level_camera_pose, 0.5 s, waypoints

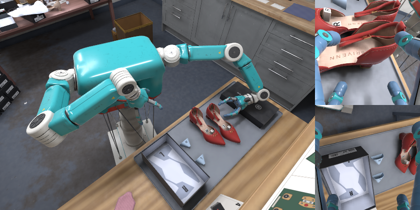R -53 627 461, 26 94 23, 95 -21 -24, 126, tips 0 -73 123, 73 0 123, 0 73 123, -73 0 123. L 380 843 602, -91 31 -27, -37 -90 22, 88, tips 0 51 123, 51 0 123, 0 -51 123, -50 0 123. Base. Camera 925, 0 80 60, 100 0 0
R487657365526594523595479476126t500500500i500500500m500500500r500500500 L595711401409531473463410522088t500500500i500500500m500500500r500500500 B500500500

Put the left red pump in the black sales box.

Rm500500501 L583715397409532473462410522088
